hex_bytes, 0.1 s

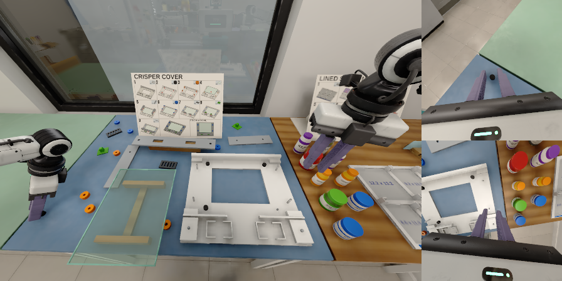R 281 315 222, 0 100 0, 94 0 -35, 24. L -552 469 156, -49 77 -41, -64 0 77, 31. Base. Camera 498, 0 71 71, 100 0 0

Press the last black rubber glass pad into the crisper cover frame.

800800800800800800D027EC7FE815800800800C26800800800
